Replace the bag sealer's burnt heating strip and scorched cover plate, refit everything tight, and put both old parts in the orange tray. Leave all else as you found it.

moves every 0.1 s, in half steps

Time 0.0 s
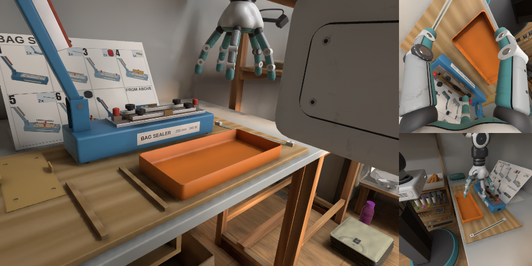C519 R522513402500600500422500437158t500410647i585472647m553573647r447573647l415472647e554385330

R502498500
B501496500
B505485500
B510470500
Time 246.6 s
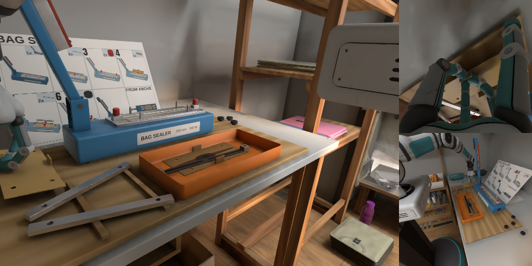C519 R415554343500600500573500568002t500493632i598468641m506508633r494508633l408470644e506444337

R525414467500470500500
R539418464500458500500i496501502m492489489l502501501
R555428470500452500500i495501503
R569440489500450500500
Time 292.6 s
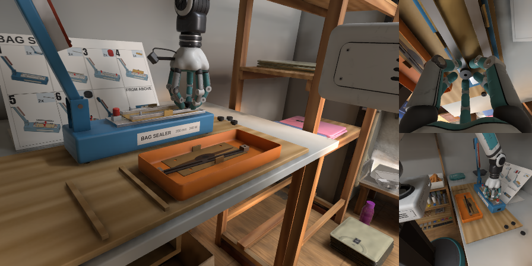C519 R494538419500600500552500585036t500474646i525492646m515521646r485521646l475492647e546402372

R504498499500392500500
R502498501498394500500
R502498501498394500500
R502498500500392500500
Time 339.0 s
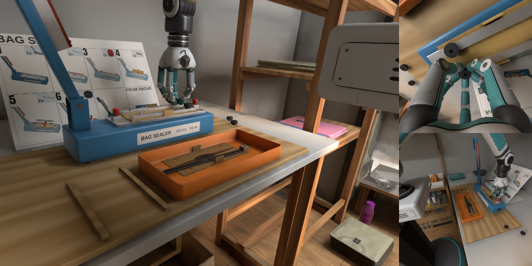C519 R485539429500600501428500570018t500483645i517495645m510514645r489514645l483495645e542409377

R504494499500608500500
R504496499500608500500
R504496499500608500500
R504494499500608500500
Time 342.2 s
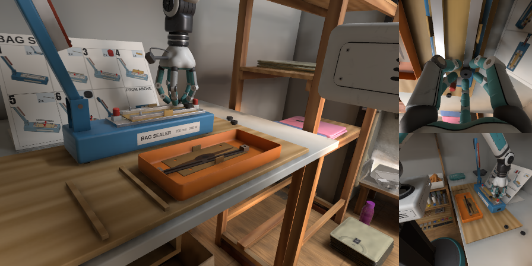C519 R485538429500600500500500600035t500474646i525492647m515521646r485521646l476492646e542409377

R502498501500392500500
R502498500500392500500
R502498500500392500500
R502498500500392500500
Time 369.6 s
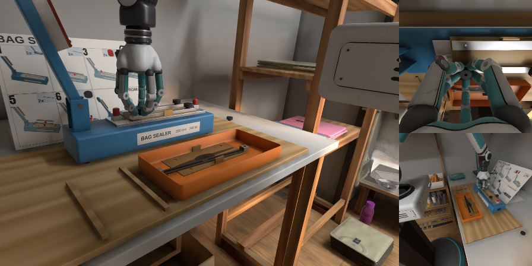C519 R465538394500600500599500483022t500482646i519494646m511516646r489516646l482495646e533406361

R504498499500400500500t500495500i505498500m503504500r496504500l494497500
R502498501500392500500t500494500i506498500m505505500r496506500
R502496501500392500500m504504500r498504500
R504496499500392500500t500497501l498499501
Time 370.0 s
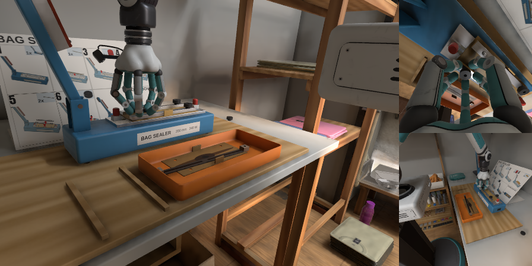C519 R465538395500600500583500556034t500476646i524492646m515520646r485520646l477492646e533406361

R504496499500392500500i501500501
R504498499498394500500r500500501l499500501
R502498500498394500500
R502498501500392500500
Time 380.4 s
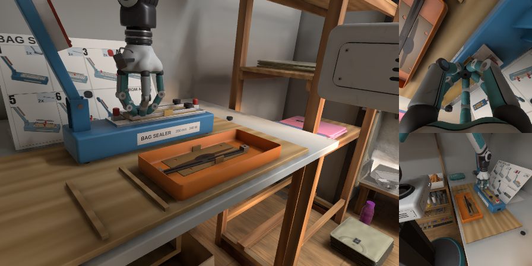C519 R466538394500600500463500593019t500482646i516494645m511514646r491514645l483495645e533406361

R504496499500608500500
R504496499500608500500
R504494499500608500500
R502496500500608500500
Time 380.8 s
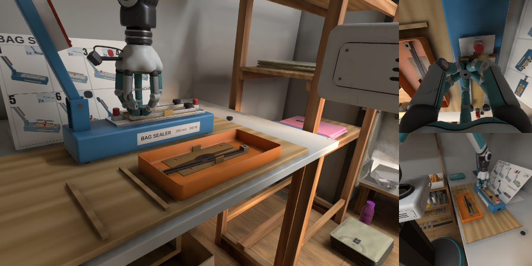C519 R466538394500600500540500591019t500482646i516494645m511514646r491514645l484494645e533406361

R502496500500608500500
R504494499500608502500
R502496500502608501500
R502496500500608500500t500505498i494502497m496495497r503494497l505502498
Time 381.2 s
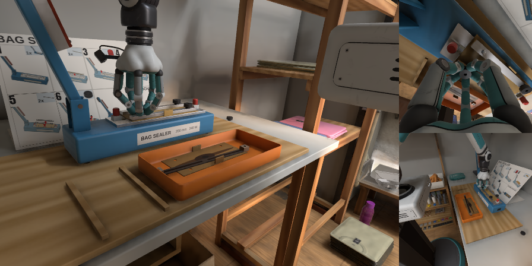C519 R466539394500600500594500535019t500482646i516494645m511514646r490514645l484494645e533406361

R502494500500608500500t500501500i500501500m500500501r501500500l500501500
R502496500500588500500t500499500i501500500m500501500r500501500l499500500
R502496500500546500500m500501500
Rt500499499i501500499m500500499r499500499l499499499
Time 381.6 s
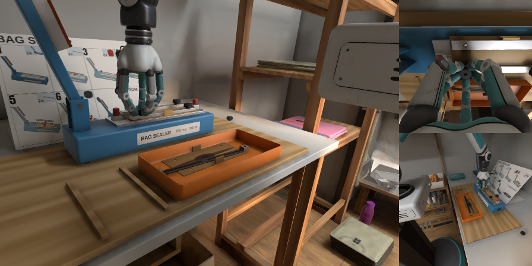C519 R466538394500600500597500476023t500480646i518494646m512516647r490516646l482494646e533406361

Rt500499499m500501499r499500499
Rt500495500i505498500m503504499r496503499l496498500
Rm503505500r495505500l495498501
R504498499t500496501i505498501
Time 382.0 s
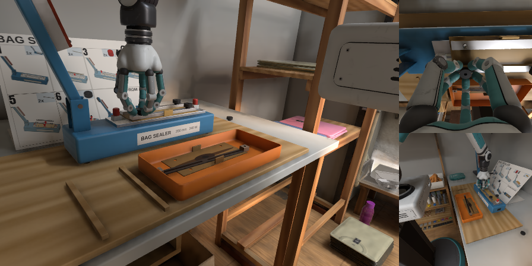C519 R466538394500600500597500476030t500476646i521493646m514518646r487518645l479493645e533406361

R504498499500496500500t500498501r498503501l497499501
R504498499500460500500i502500501r499501501
R502498500500418500500l498500501
R502498500500396500500
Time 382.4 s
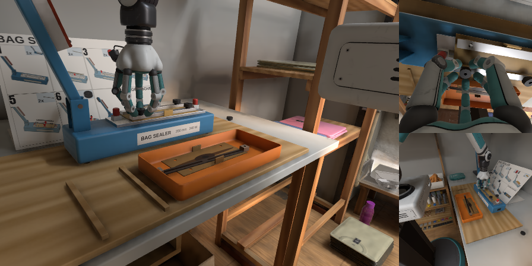C519 R466538394500600500600500505035t500474647i524492647m515521646r485521646l476492646e533406361

R502498500500392500500l499500500
R504498501500392502500
R504498501500392502500
R504496499500392500500
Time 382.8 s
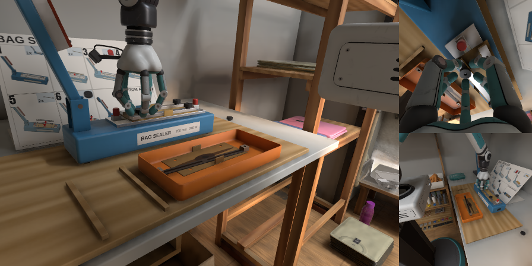C519 R466538395500600500566500575035t500474647i524492647m515521646r485521646l475492646e533406361

R502496500500392498500
R502498500498392500500
R502498500498392500500
R504498499500394500500
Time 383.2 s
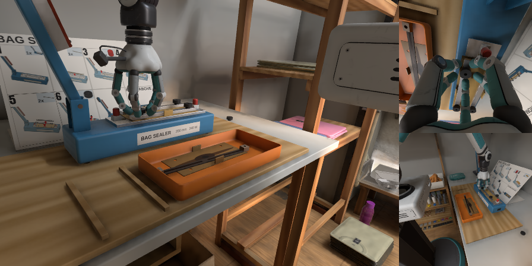C519 R466538394500600500492500600035t500474647i524492647m515521646r485521646l475492646e533406361

R502498500500392500500
R502498500500392500500
R502496501500392500500
R504496499500392500500
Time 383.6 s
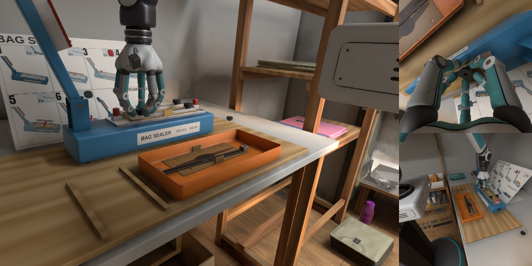C519 R466538394500600500423500564035t500474647i525492647m515521646r485521646l475492646e533406361

R504498499500392500500
R502498500500392500500
R502498500498392500500
R502498500498392500500
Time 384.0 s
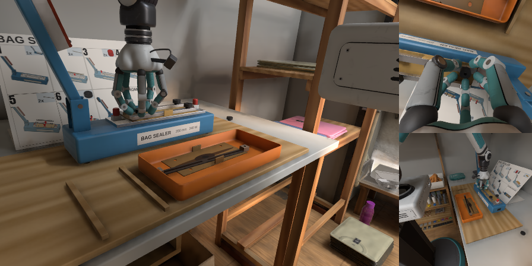C519 R466538394500600500401500490035t500474647i525492647m515521646r485521646l475492646e533406361

R504498501500392500500
R504498501500392502500
R504496499500392502500
R502496500500392500500
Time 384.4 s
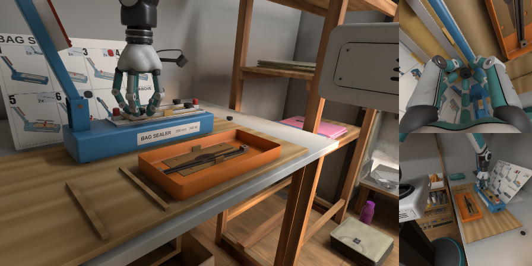C519 R466538395500600500438500422035t500474647i525492647m515521646r485521646l475492646e533406361

R502498500500392500500
R502498500500392500500t500501500i499500500
R504498499500392500500t500505500i496501500m498497500r502497500l504501500
R504498499500394500500t500505500i495502500m496495501r504494500l507502500
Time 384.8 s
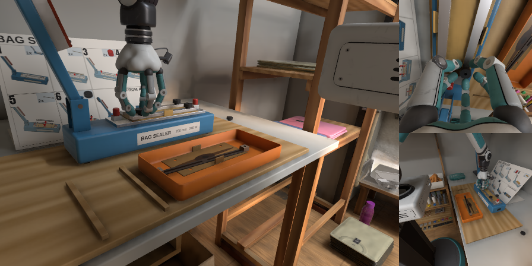C519 R466538394500600500512500401034t500476647i524492647m515520646r485521646l476492646e533406361

R502498500500420500500t500505500i495502500m495493500r503496500l504501500
Rt500505500i495502500m497496500r503496500l505502500
R502498500500520502500t500505500i495502500m497496500r503496500l505502500
R504498499500570502500t500505498i493502497m496494497r504494497l507502497
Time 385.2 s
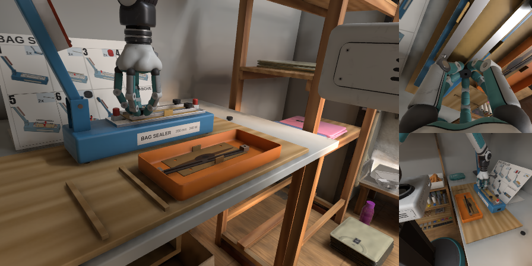C519 R466538395500600500540500408022t500481647i518494647m511515647r489516647l482494647e533406361

R504498499500598500500t500508495i487504492m491489492r508489493l512504493
R504498499500608500500t500511492i484506489m489486489r510486489l515505490
R502496500500608500500t500513492i483507489m488485488r511485489l517505489
R502496500500608500500t500516491i480509486m487482486r513482486l521506486
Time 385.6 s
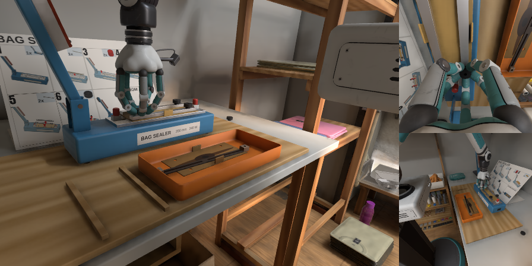C519 R466538394500600500466500406019t500482646i516494646m510513646r490515646l484495646e533406361

R502496500500608500500t500516491m486482485r512481486
R504494499500608500500
R504494499500608500500i480509486
R502496501500608500500
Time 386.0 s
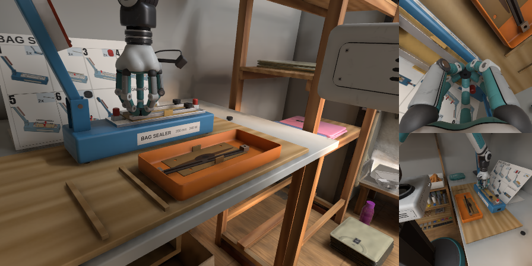C519 R466538394500600500409500458018t500483646i516494645m509513645r490515646l484495645e533406361

R502494500500608500500
R504494499500608500500
R504496499500608500500
R504494499500608500500
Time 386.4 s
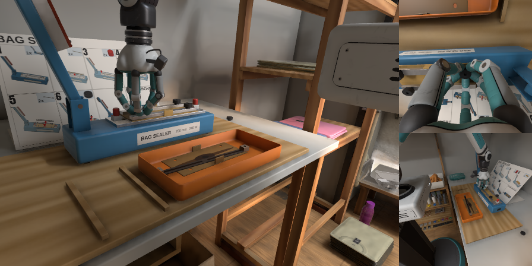C519 R466538394500600500407500536018t500483646i516494645m510513645r490515646l484495645e533406361

R504494499500608500500
R504496499500608500500i481510486r512480485
R504494499500608500500
R504494499500608500500
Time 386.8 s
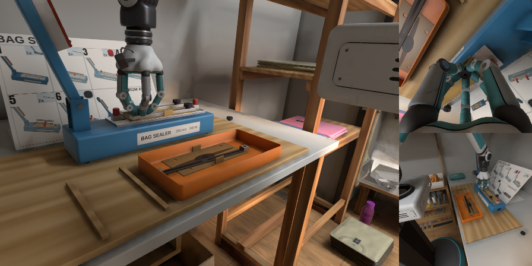C519 R466538394500600500460500592018t500483646i516494645m509514646r490515646l484495645e533406361

R504494499500608500500
R504494499500608500500
R504494499500608500500
R504494499500608500500
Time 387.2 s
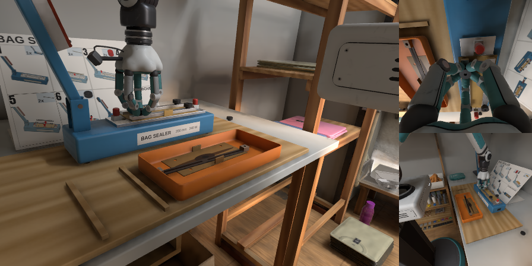C519 R466539394500600500538500593018t500483646i516494645m509514646r490514646l484495645e533406361

R504494499500608500500
R504494499502608500500t500508496i490506494m493490494r506489494l511503494
R504494499502608500500t500501500i499500500m500499500r501500500l501500500
R504496499500588500500t500499500i501500500m500501500r500501500l499500500
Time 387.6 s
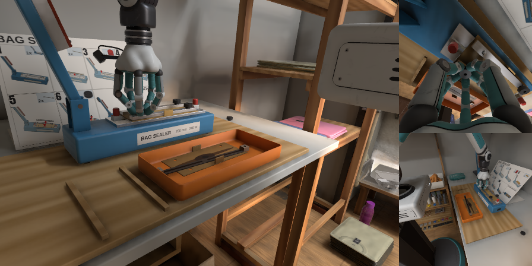C519 R466538394500600500593500538020t500482646i517494646m510514646r490515646l483495646e533406361

R504496499500546500500
R502496500500494500500t500500499i500501499m499501499r499500499l499500499
R502496500500440502500t500500499i500501499m500501499r499500499
R504498499500406502500t500495499i504499499m503504499r497504499l495498499
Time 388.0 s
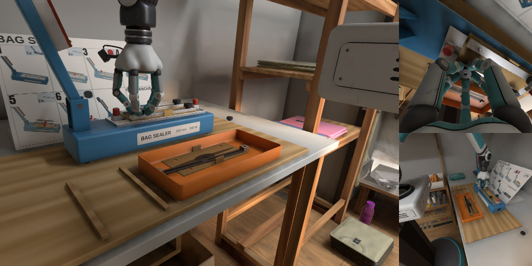C519 R466538394500600500593500537023t500481646i518494646m510516646r489516646l482495645e533406361

R504498499500394500500t500493500i507498500m505505500r496505500l494498501
R502498500500392500500i506498501m505505501
R502498500500392500500t500497501m503503501r498502501
R504498501500392500500r499501501
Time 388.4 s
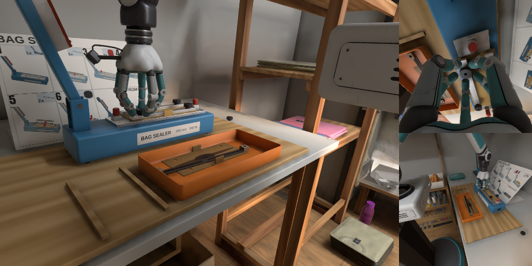C519 R466538394500600500539500592036t500474646i524492646m515521646r485521646l476493646e533406361

R504498501500392500500l499499500
R502498500500392500500
R502498500500392500500
R502496500500394500500
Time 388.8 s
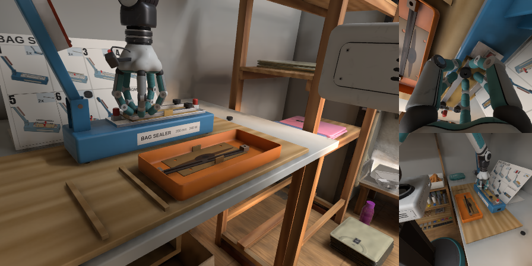C519 R466538394500600500462500592036t500474647i524492646m515521646r485521647l476492646e533406361

R504496499500394500500
R504498499500392500500
R502498500500392500500
R502498500500392500500
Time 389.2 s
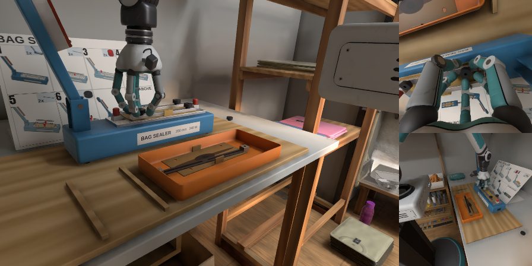C519 R466538394500600500407500538036t500474647i524492646m515521646r485521647l475492646e533406361

R502498500500392500500
R504498499500392500500
R504496501500394500500
R502496501500394500500
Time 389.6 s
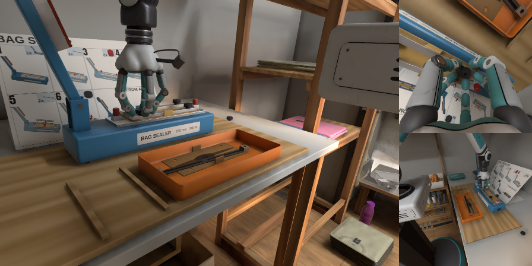C519 R466538394500600500408500460036t500474647i524492646m515521646r485521647l475492646e533406361

R502498500500392500500
R502498500500392500500
R502498500500392500500
R502498500500392500500
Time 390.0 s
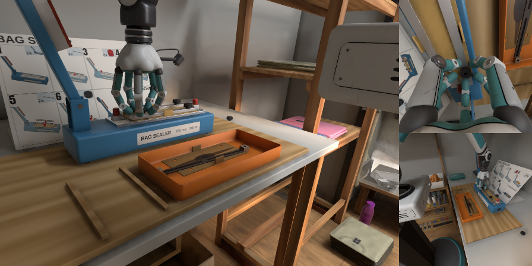C519 R466538395500600500464500407036t500474647i524492646m515521646r485521647l475492646e533406361

R504498499500392500500
R504498499500394502500
R504498499500394502500t500502500i498501500m499499500r501498500l501501500
R502496500500392500500t500506500i496502500m497496500r503495500l505502500
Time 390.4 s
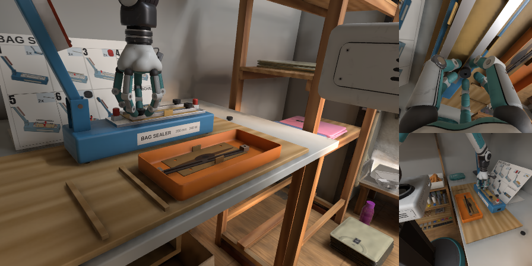C519 R466538394500600500541500409036t500474647i524492646m515521646r485521647l475492646e533406361

R502496500500402500500t500509500m495493500r505493500l508503500
R502498500500440500500t500505500i495502500m497496500r503496500l504501500
Rt500505500i495501500m497496500r503496500l505501500
Rt500501500i495501500m497497500r502497500l504501500
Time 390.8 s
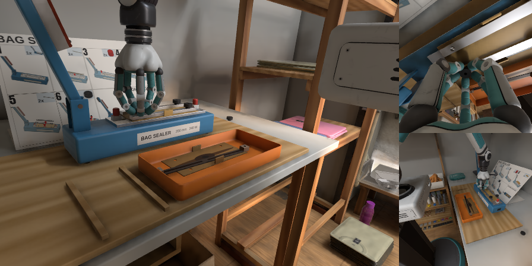C519 R466538394500600500578500437023t500481647i519494647m512516647r488516647l481494646e533406361

Rt500504498i495501497m497496497r504495497l505502497
R504498499500510500500t500510494i487504492m492488492r509488491l513504492
R504498499500548500500t500517490i479507486m487482486r514481485l521507486
R504496501500588500500t500517490i478508485m486482486r514481485l522507486
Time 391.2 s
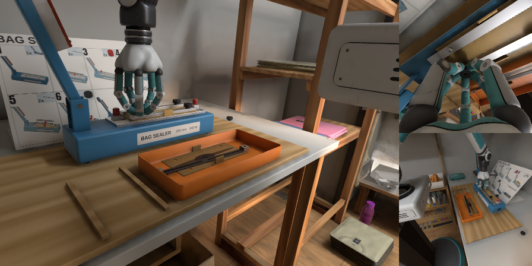C519 R466538394500600500568500426018t500483646i517494646m511513645r490513646l484495645e533406361

R504496501500606502500l522506486
R504496499500608502500m486483486l522505486
R504496499500608500500l522504486
R502496500500608500500
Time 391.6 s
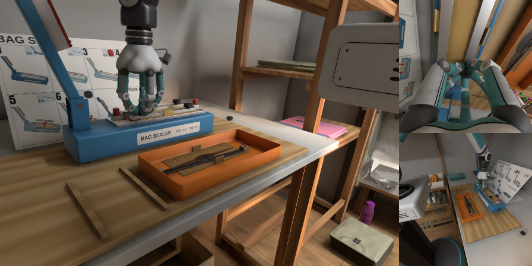C519 R466538394500600500496500400017t500483646i517494645m510513645r490513646l484496645e533406361

R502496500500608500500
R504496499500608500500
R504496499500608500500
R504496499500606500500
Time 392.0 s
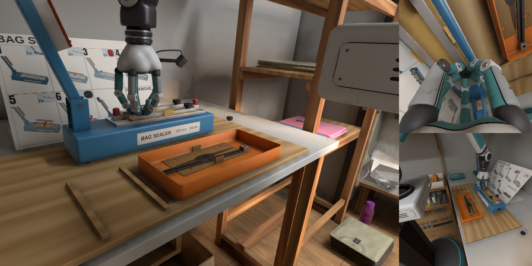C519 R466538394500600500426500433017t500483646i517494645m510513645r489513646l484495645e533406361

R504496499500606500500
R504496499500608500500
R504496499500608500500
R504496499500608500500t500516490i479509486r515482485l522503486
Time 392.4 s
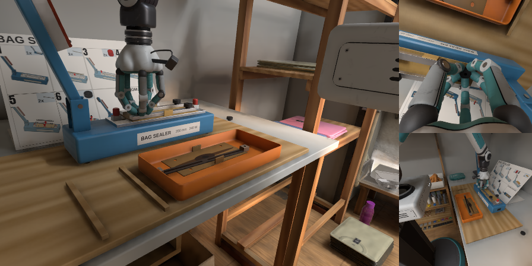C519 R466538394500600500400500506017t500483646i517494645m510513645r489513646l484495645e533406361

R504496499500608500500
R504496499500608500500
R502496500500608502500
R502496500500608502500
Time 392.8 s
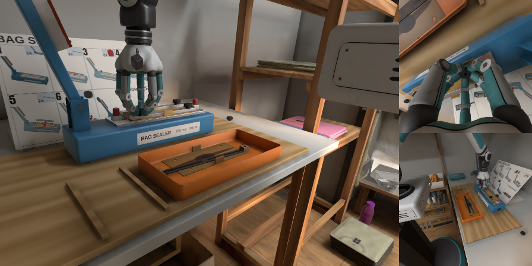C519 R466539394500600500434500575017t500483646i517495645m510513645r489513646l484495645e533406361

R504496499500608500500
R502496500500608500500
R502496500500608500500
R504496499500608500500
